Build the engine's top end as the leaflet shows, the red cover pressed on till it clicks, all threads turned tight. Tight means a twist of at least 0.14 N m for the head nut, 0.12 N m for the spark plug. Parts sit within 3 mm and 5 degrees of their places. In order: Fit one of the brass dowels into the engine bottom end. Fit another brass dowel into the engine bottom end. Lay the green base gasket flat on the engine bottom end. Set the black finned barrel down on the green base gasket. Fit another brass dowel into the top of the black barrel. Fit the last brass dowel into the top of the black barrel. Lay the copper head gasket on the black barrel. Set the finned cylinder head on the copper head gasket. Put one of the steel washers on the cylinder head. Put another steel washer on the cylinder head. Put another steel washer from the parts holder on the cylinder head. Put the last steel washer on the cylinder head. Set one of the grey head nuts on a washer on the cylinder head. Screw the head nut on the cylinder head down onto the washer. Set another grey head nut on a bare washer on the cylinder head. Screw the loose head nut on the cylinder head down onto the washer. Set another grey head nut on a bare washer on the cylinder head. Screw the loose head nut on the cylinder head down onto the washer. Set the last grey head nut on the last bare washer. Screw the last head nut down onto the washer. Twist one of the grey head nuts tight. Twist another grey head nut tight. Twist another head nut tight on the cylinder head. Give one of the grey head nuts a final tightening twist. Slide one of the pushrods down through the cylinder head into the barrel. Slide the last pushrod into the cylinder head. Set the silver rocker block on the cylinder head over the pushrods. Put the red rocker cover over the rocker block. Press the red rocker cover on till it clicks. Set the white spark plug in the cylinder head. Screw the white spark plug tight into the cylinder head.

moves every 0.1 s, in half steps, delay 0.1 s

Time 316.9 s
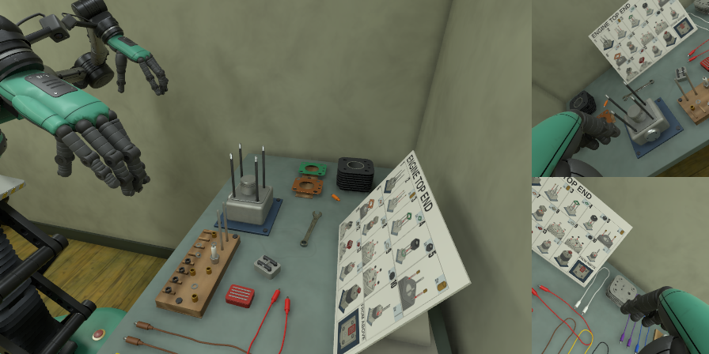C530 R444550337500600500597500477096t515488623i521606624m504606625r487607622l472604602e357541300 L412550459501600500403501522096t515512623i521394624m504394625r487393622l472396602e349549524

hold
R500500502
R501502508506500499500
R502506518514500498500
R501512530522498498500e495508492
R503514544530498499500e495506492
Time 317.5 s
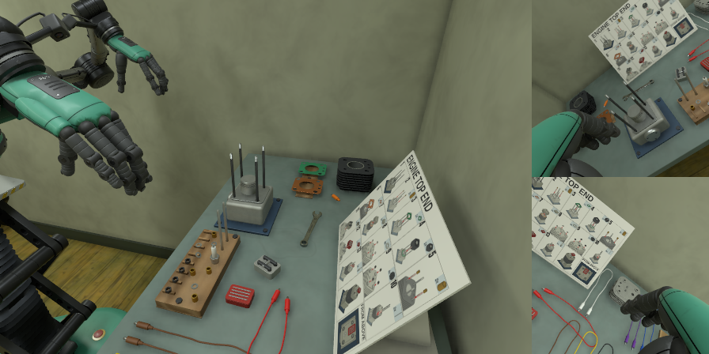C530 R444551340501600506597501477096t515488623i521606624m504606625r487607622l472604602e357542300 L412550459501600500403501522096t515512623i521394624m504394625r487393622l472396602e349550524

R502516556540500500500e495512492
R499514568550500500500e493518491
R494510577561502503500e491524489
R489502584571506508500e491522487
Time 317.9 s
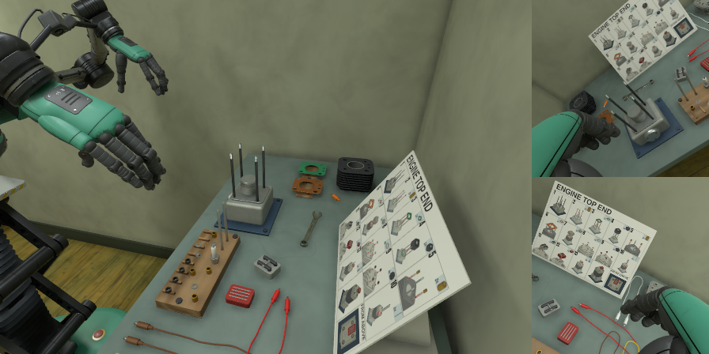C530 R445554351501595531597506478096t515488623i521606624m504606625r487607622l472604602e356544299 L412550459501600500403501522096t515512623i521394624m504394625r487393622l472396602e349549524

R486494588582508515500e488526485
R481480587591512522500e486532485
R481464581600516529500e484530484
R481450566607518541500e480532482
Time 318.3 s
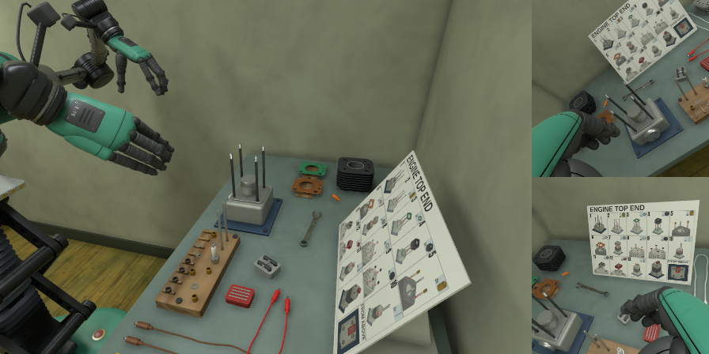C530 R442551371498563577595526482096t515488623i521606624m504606625r487607622l472604602e354549296 L412550459501600500403501522096t515512623i521394624m504394625r487393622l472396602e349550524

R485440548612520550500e480536484
R496426523619524559500e480530484
R510422497624526569500e478530484
R523420467627524577500e478530486
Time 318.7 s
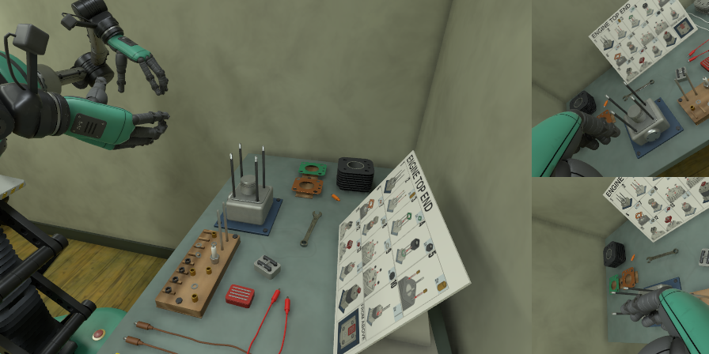C530 R440536383504488599578562504096t515488623i521606624m504606625r487607622l472604602e350556293 L412550459501600500403501522096t515512623i521394624m504394625r487393622l472396602e349549524

R534416440629522578500e481522488
R541412419631522576500e487514491
R542412405631520572500e493506495
R541428397630516568500e496500496
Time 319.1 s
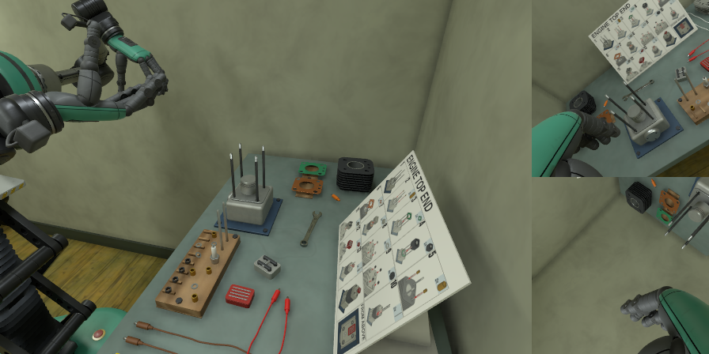C530 R448516371544426550546567559096t515488623i521606624m504606625r487607622l472604602e346560290 L412550459501600500403501522096t515512623i521394624m504394625r487393622l472396602e349550524

R537458395630512568500
R533496398628512570500
R524528411625512571500e498500498
R514554426620514569500e500496498
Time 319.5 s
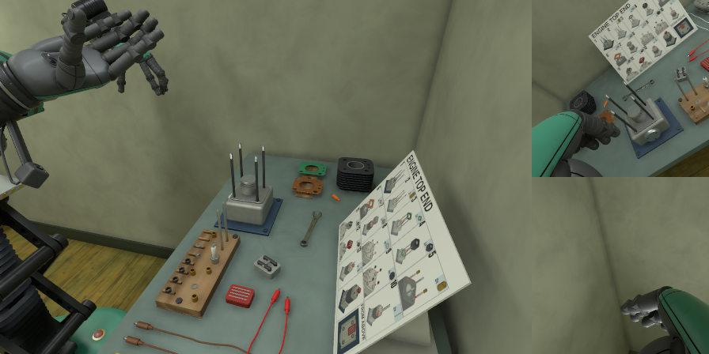C530 R457508346580445476534510593096t515488623i521606624m504606625r487607622l472604602e345559290 L412550459501600500403501522096t515512623i521394624m504394625r487393622l472396602e349550524

R500572444614516568500e498494496
R486584461608518567500e498494496
R472588479600520563500e498496498
R457590493589522563500e498498498
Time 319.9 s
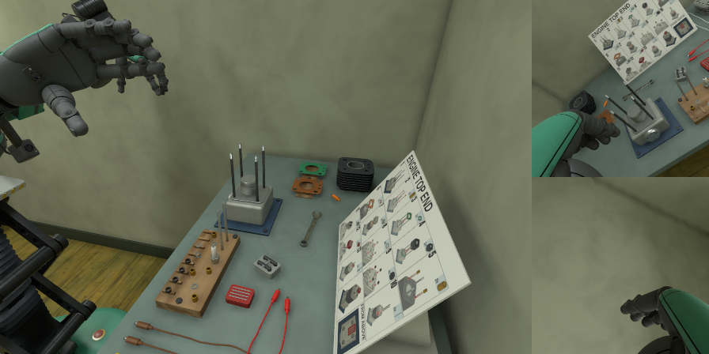C530 R457525333585521451553457573096t515488623i521606624m504606625r487607622l472604602e345558289 L412550459501600500403501522096t515512623i521394624m504394625r487393622l472396602e349549524

R446586504579524562500e498498498
R439580511569524561500e500496498
R433570515558524556500e500496498
R429560516548524553500e500496500
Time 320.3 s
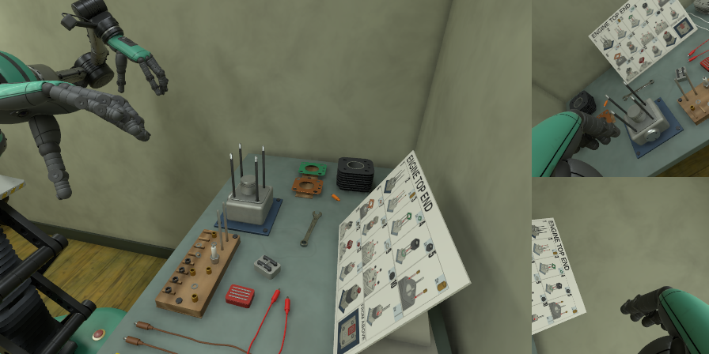C530 R446546334556577469582454533096t515488623i521606624m504606625r487607622l472604602e344558289 L412550459501600500403501522096t515512623i521394624m504394625r487393622l472396602e349550524

R429548516539522548500e500496500
R433538515531520543500e502496502
R439530513522518538500e502496500
R449520510518516532500 L500498500
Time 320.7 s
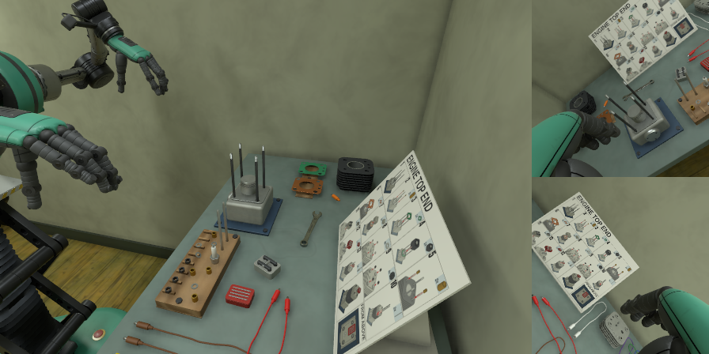C530 R428559338519598492598482505096t515488623i521606624m504606625r487607622l472604602e344557288 L412550459501600500403501522096t515512623i521394624m504394625r487393622l472396602e349550524

R458516507513512527500
R468510505508508519500
R478506504505506511500
R490502501
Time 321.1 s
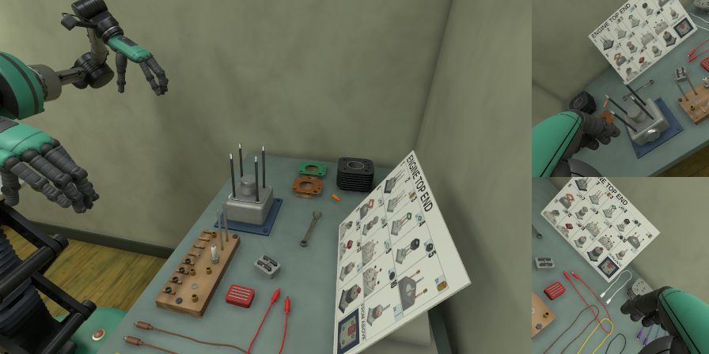C530 R420562340503600499600497496096t515488623i521606624m504606625r487607622l472604602e344557288 L412550459501600500403501522096t515512623i521394624m504394625r487393622l472396602e349549524

R498502500500500502500
R500500500
hold
hold
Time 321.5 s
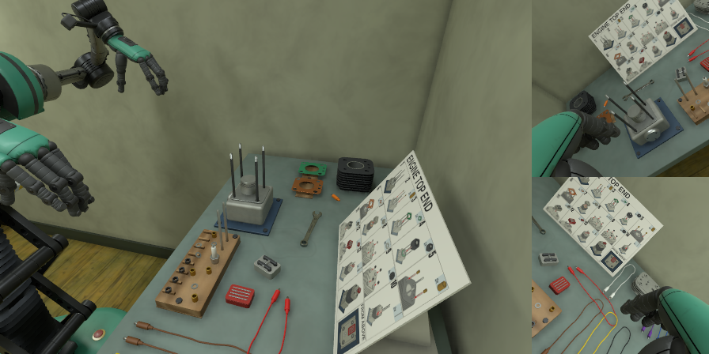C530 R418562340500600500600500495096t515488623i521606624m504606625r487607622l472604602e344557288 L412550459501600500403501522096t515512623i521394624m504394625r487393622l472396602e349549524

L504510477500504500500
L509522453500508500500
L516532430500512500500
L521538415500516500500
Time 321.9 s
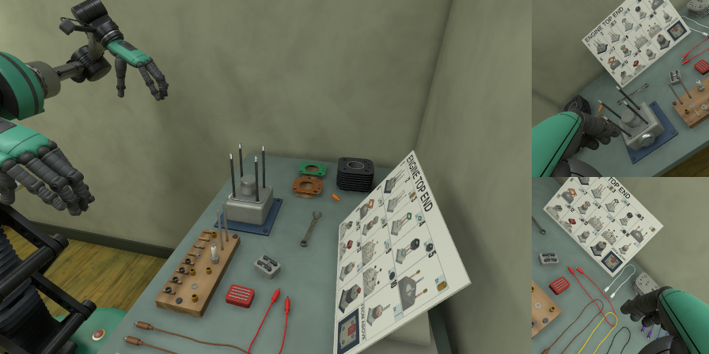C530 R418562340500600500600500495096t515488623i521606624m504606625r487607622l472604602e344557288 L414553453501600500403501526096t515512623i521394624m504394625r487393622l472396602e348544524

L521538413500516502500
L520534423498516500500
L518524440498512500500
L514516458498508500500
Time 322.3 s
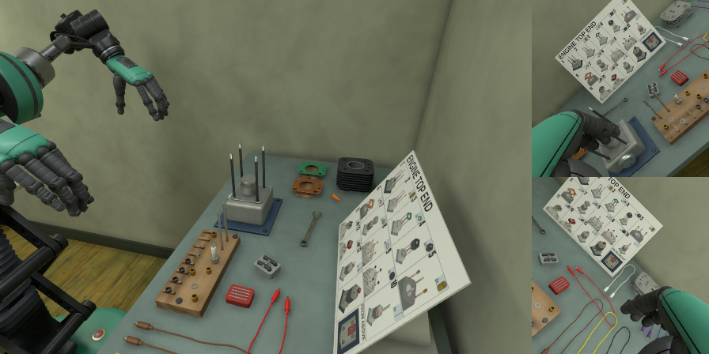C530 R418562340500600500600500495096t515488623i521606624m504606625r487607622l472604602e344557288 L418560436500600501407500537096t515512623i521394624m504394625r487393622l472396602e348518518

L506508479
L501504494
hold
hold
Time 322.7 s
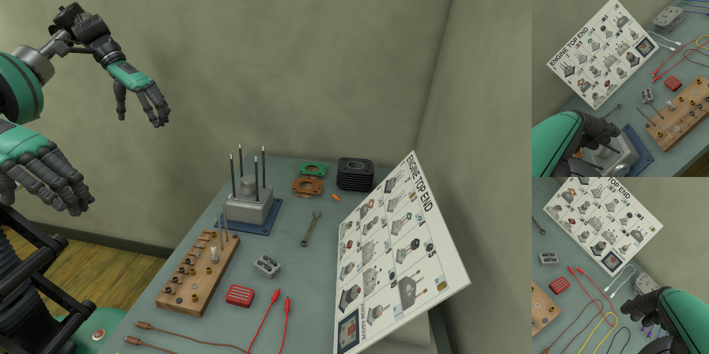C530 R418562340500600500600500495096t515488623i521606624m504606625r487607622l472604602e344557288 L419562432500600500408500539096t515512623i521394624m504394625r487393622l472396602e351513514

hold
B503506500
B507517499
B512530497
L507504511 B517541496
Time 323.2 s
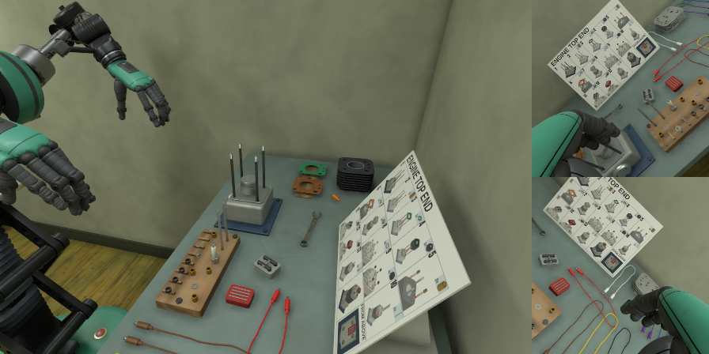C530 R419562341501600501600499495096t515488623i521606624m504606625r487607622l472604602e346557291 L420561433500600501408500539096t515512623i521394624m504394625r487393622l472396602e352513516

B521550496
B524557496
B525560496
B525560496
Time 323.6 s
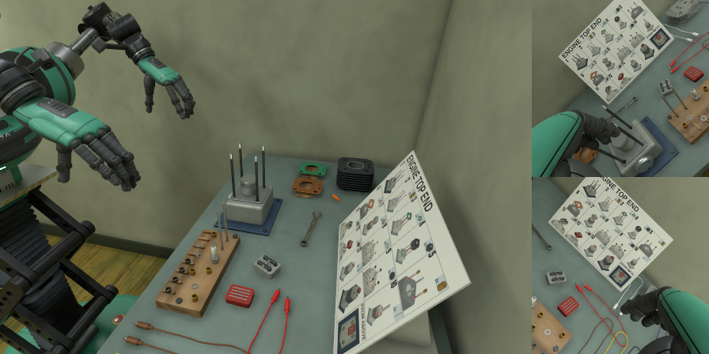C530 R432562359500600500600500494096t515488623i521606624m504606625r487607622l472604602e357557307 L434562451500600500408500540096t515512623i521394624m504394625r487393622l472396602e366513533

B524557496
B522552496
B519545496
B515535497
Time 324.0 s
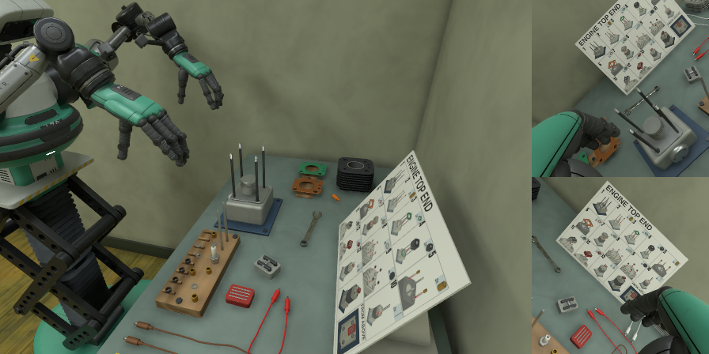C530 R447562379500600500600500493096t515488623i521606624m504606625r487607622l472604602e371557328 L450562471500600500409500541096t515512623i521394624m504394625r487393622l472396602e383513553

B510524498
B505511499
hold
hold
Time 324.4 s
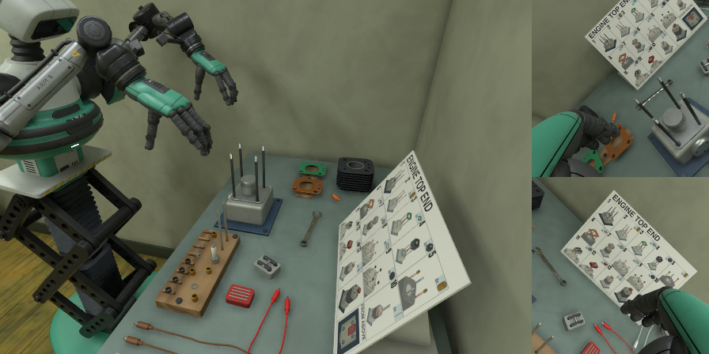C530 R454562388500600500600500492096t515488623i521606624m504606625r487607622l472604602e378557337 L458562480499600500409500542096t515512623i521394624m504394625r487393622l472396602e391513563

hold
hold
hold
hold
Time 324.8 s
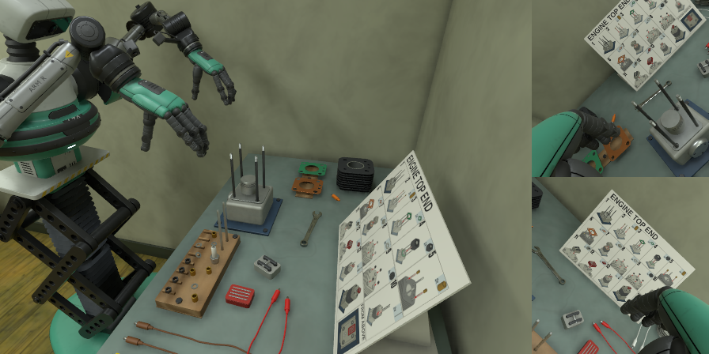C530 R453562386500600500600500492096t515488623i521606624m504606625r487607622l472604602e377557337 L457562478500600500409500542096t515512623i521394624m504394625r487393622l472396602e391513562

hold
hold
hold
hold
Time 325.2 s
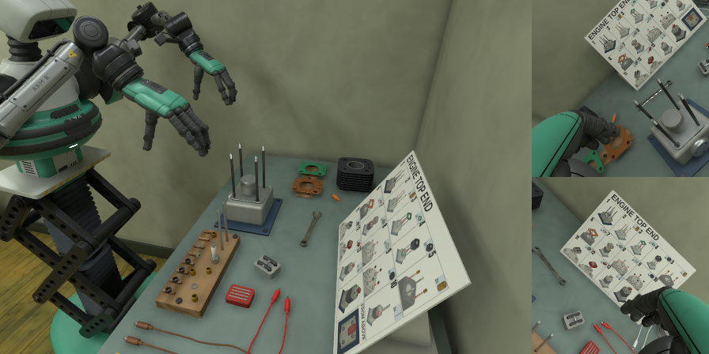C530 R453562387500600500600500492096t515488623i521606624m504606625r487607622l472604602e378557337 L457562479500600500409500542096t515512623i521394624m504394625r487393622l472396602e391513562

hold
Li499500500m500513500r500505501
Li497500500m500539491r500528499l501515506
Li495500500m501557468r501560478l505546502
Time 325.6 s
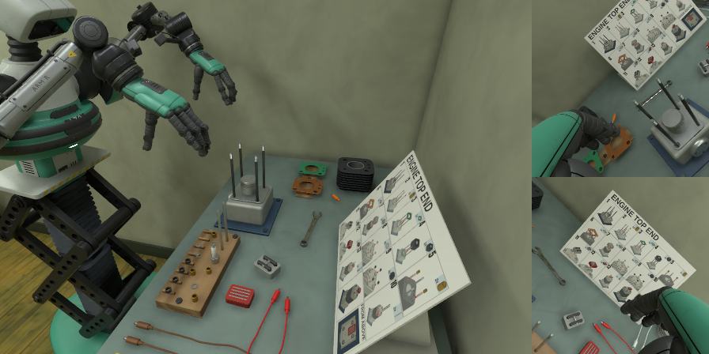C530 R453562387500600500600500492096t515488623i521606624m504606625r487607622l472604602e378557337 L457562479500600500409500542096t515512623i521394624m504396625r487394622l472396602e391513562

Li495500500m502547453r502559452l507563478
Lm502524459r504535447l506548454
Ll503520458
Ll501502479
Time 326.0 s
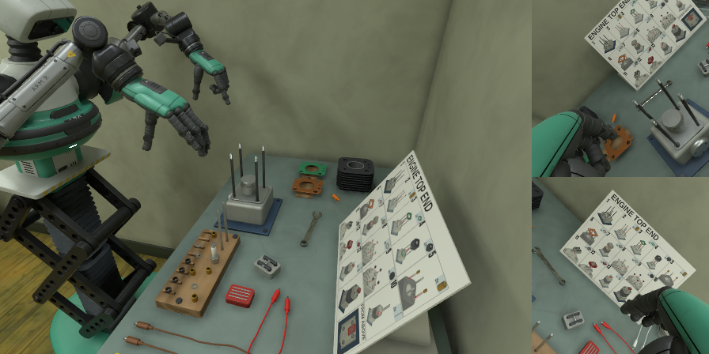C530 R453562387500600500600500492096t515488623i521606624m504606625r487607622l472604602e377557337 L457562479500600500409500542072t515512623i515395624m506456581r490460579l478460584e391513562

Lr500500498l500499493
Lr500500499l500499497
Ll500499497
hold
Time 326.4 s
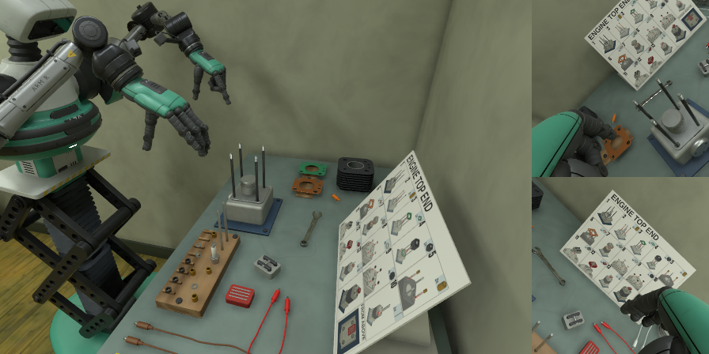C530 R453562387500600500600500492096t515488623i521606624m504606625r487607622l472604602e377557337 L457562479500600500409500542072t515512623i515395624m506457574r490460567l478461561e391513562

hold
Ll501500500
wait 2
Le511518505
Le521540512
Le526548513
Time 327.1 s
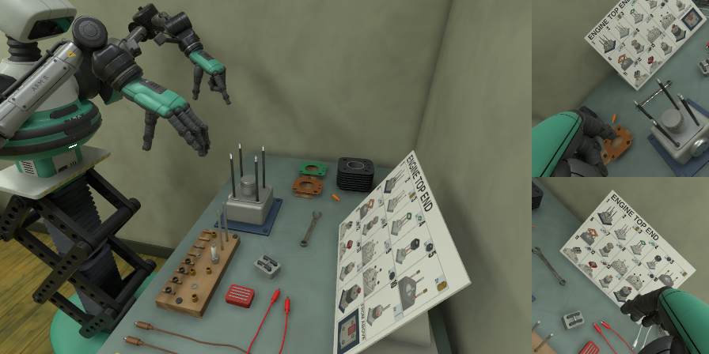C530 R453562387500600500600500492096t515488623i521606624m504606625r487607622l472604602e377557337 L457562478500600500409500542072t515512623i515395624m506457574r490460566l479461560e392514563

L500500500e523544510
Le521540506
Le521540504
L500498500e517534504
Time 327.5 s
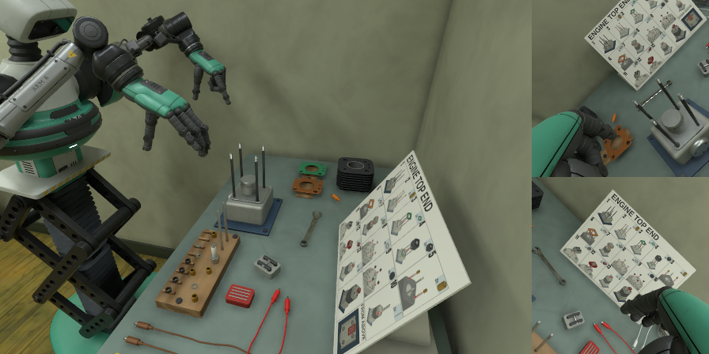C530 R453562387500600500600500492096t515488623i521606624m504606625r487607622l472604602e377557337 L457562479500600500409500542072t515512623i515395624m506457574r490460566l479461560e397523565

Le514530502
Le514528500
Le514528500
Le512522499
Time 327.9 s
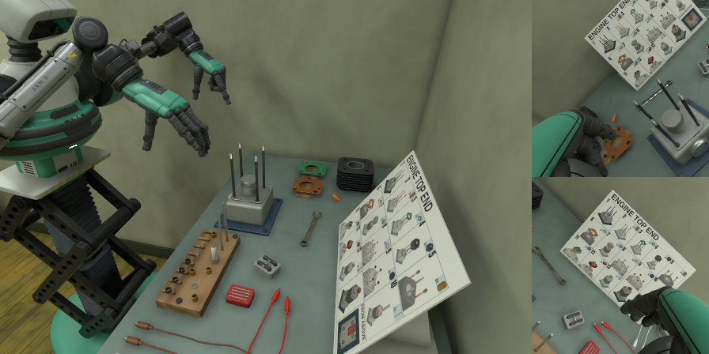C530 R453562387500600500600500492096t515488623i521606624m504606625r487607622l472604602e378558337 L457562479500600500409500542072t515512623i515395624m506457574r490460566l479461560e400530565

Le512524499
Le512526499
hold
Le506512499
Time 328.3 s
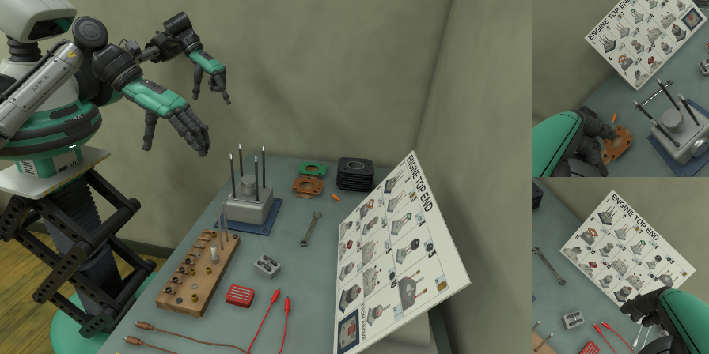C530 R453562387500600500600500492096t515488623i521606624m504606625r487607622l472604602e378557337 L457562479499600500409499542072t515512623i515395624m506457574r490460566l479461560e402535565

hold
hold
hold
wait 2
R500494500 L500494500e496488500
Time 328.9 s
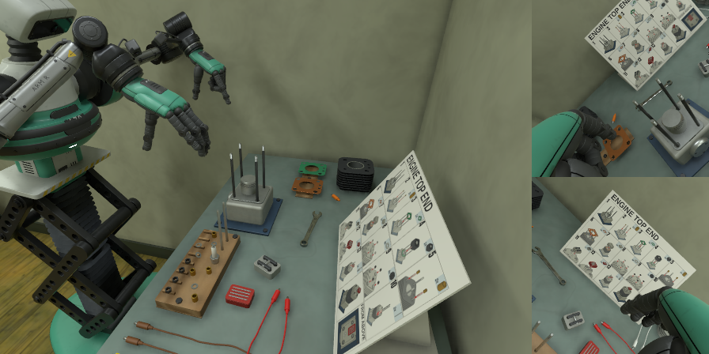C530 R453562387500600500600500492096t515488623i521606624m504606625r487607622l472604602e377557337 L457562479499600500409500542072t515512623i515395624m506457574r490460566l479461560e403537565

R498482500e503496508 L498482500e488464501
R496464500e504486514 L498464500500500498500e482440502
R496452500e502474516 L496452500e480424500
R498444500500500498500e502464516 L496444500e480416498
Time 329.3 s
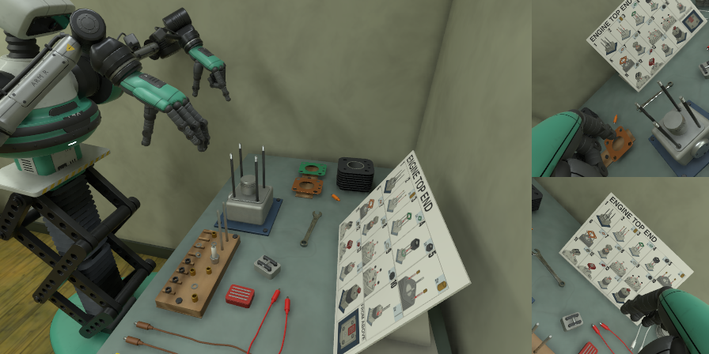C530 R453558387500600500600500492096t515488623i521606624m504606625r487607622l472604602e378556338 L457558479500600500409500542072t515512623i515395624m506457574r490460566l479461560e401530565

R500448500e502464514 L498448500e482422498
R500456500e501466512 L500456500e486432498
R502462500e499468510 L502462500e488438497
R502462500e499466510 L502460500e488438497
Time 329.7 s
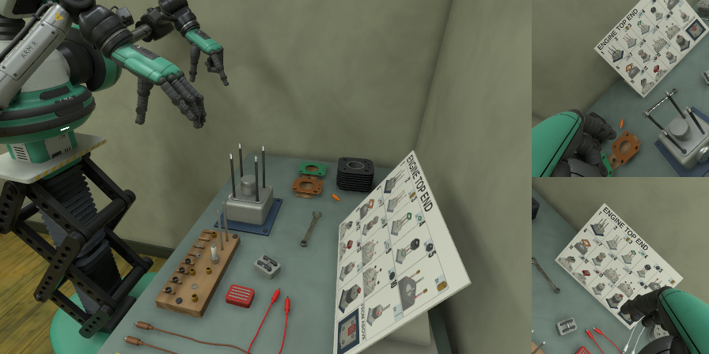C530 R453547387501600500600499492096t515488623i521606624m504606625r487607622l472604602e378549341 L456547479500600500409500542072t515512623i515395624m506457574r490460566l479461560e397514565

R500462500e497466508 L500460500e488438497
R498460500e499466510 L500458500e487434495
R500460500e499466510 L500462500e487434495
R500462500500500502500e499468510 L500462500e487430495
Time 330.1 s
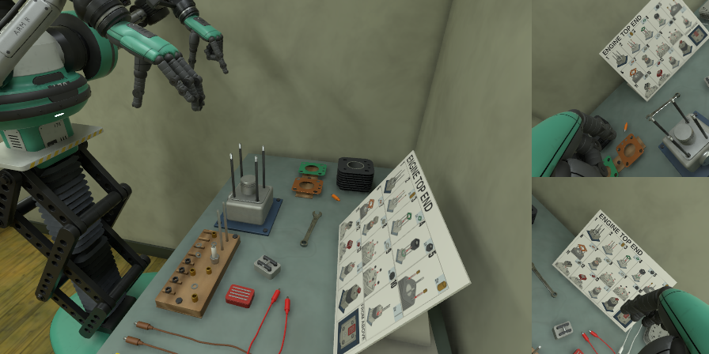C530 R453539387501600500600499492096t515488623i521606624m504606625r487607622l472604602e378542343 L457539479500600500409500542072t515512623i515395624m506457574r490460566l479461560e395501564

R502468500e497470510 L502468500e487430495
R502480500e497484508 L502480500e489440493
Re499500506 L500494500500500502500e491466495
R500504500 Le496490496
